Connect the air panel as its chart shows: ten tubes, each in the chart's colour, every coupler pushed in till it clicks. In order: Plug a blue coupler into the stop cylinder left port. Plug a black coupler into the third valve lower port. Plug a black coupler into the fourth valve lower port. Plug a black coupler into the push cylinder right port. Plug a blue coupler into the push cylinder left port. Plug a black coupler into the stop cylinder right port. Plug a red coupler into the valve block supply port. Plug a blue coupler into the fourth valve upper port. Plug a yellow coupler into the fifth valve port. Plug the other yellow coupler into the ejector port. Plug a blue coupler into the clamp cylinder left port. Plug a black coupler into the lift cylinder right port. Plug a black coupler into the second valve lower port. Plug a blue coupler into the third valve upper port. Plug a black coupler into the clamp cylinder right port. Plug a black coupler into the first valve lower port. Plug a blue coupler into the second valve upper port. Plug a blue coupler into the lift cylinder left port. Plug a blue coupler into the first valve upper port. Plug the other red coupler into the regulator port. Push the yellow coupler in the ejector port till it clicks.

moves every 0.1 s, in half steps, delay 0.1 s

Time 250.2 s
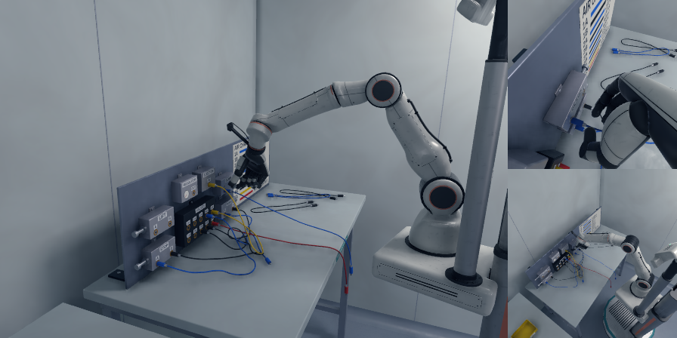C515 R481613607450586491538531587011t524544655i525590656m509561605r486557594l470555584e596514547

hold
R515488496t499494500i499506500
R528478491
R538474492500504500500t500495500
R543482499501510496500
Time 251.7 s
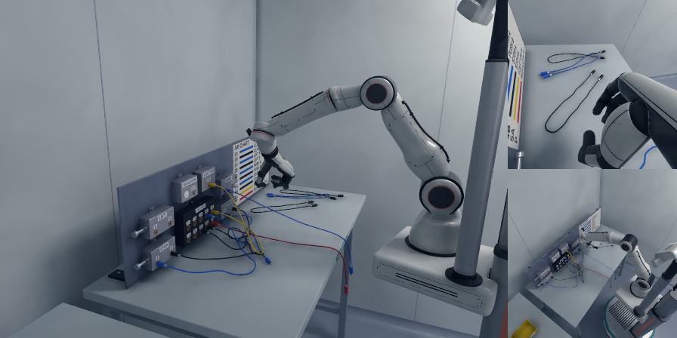C515 R520621633475593529591512540020t524537655i524596656m509561606r486557594l470555584e591520555

R585538572510556488500
R583538571510556490500
R585540572512554490500
R583540569512552492500
R577534562509548493500
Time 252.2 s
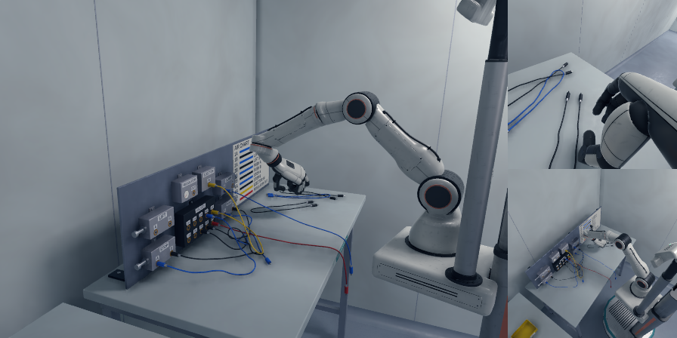C515 R544632653503590543599501490020t524537655i524596656m509561606r486557594l470555584e585535571

R570530555509542495500
R554528542509532497500
R543526532507524497500
R527528521504514499500
R514528511502508500500
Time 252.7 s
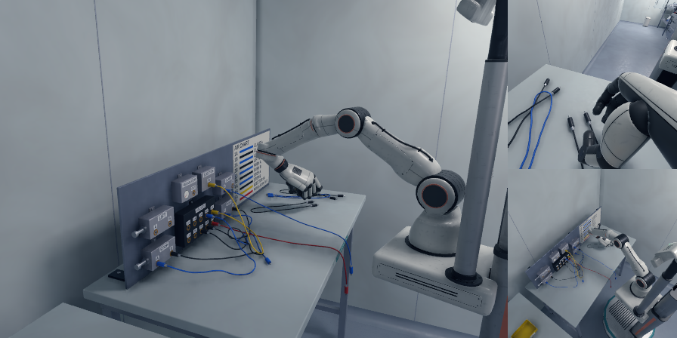C515 R560640666521587545591500458020t524537655i524596656m509561606r486557594l470555584e584546583

R506516503
R504504499502500500500
R502496498
hold
R502498502
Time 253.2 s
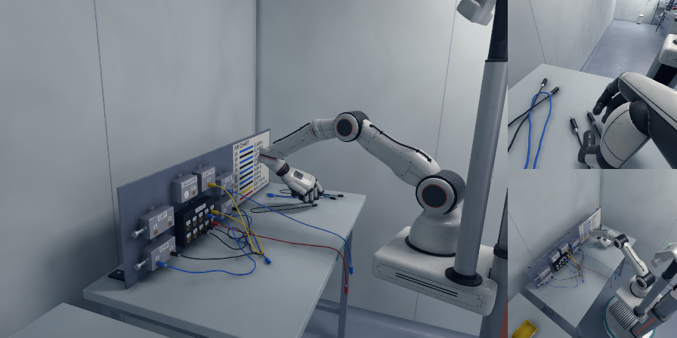C515 R561643667522587545590501456020t524537655i524596656m509561606r486557594l470555584e584547584

R514506523
R525514545500502500500
R523526543
R515532529500502500500
R510530514
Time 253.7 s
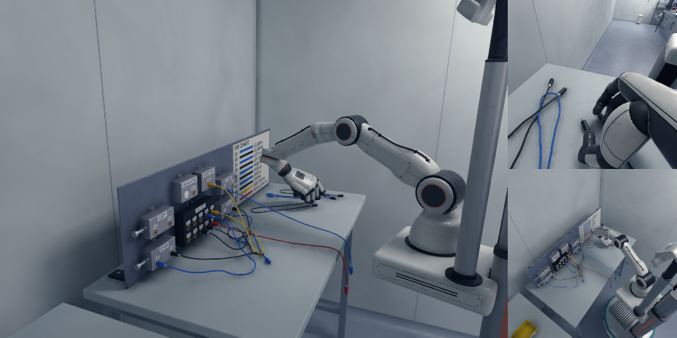C515 R565647675522587544589500455020t524537655i524596656m509561606r486557594l470555584e585555589

R503524505
R500516500
R500512498t500506500i500497500
Rt500509500i500495500
Rt500507500i501495500
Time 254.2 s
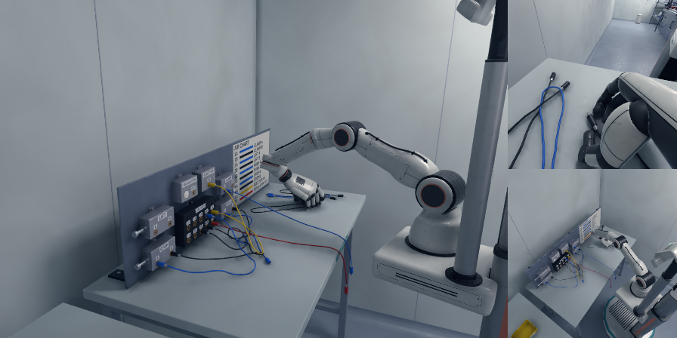C515 R565653676523586545589500454016t524540655i524595656m509561606r486557594l470555584e584557590

Rt500502500i501495501
R502502498i501495500
Ri500495500
Rt499502500i500495500
Rt499503500i500495500
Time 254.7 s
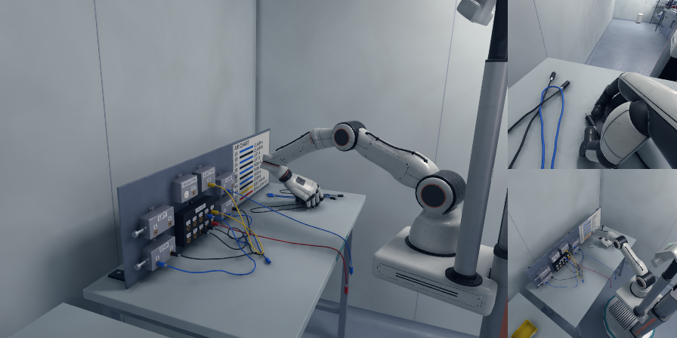C515 R565653676522587545589500454008t525545654i525587656m509561605r486557594l470555584e584557590

Rt499504500i500495500
Rt500504500i501495500
Ri501495500
Rt500499500i500499500
Rt500502499i500498498m500500498r500500499l500500499
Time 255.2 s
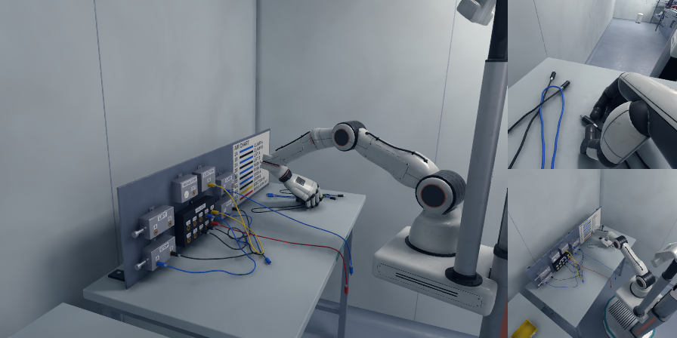C515 R565653676522587545589500455001t525549655i526580657m509561605r486557594l470555584e584557590

Rt500505497i501495496m500500495r500500496l501500496
Rt500507497i501494497l501501496
Rm500500495r500500496l501501496
Rt501507498i501494498m500500495r500500496l501501496
Rr500500496
